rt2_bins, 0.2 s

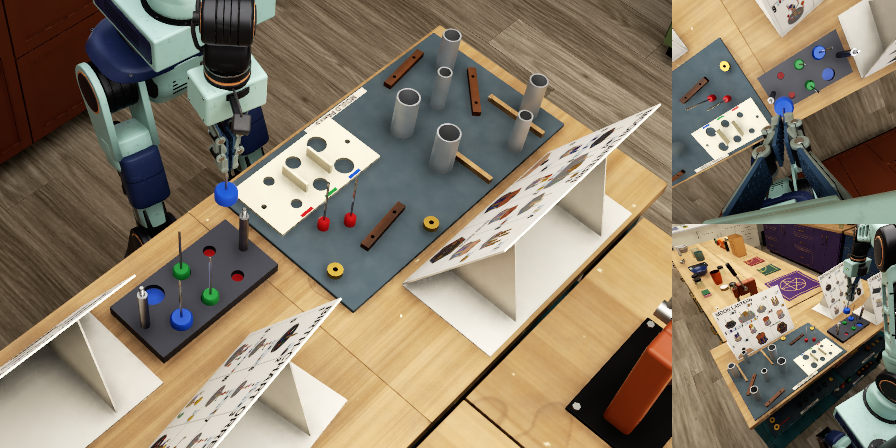R 464 -208 279, 0 0 -100, -12 -99 0, 2. Base. Camera 1296 -801 1539, -41 42 -81, 62 78 9

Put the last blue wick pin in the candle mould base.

0 127 89 126 128 128 128 255 128 128 128
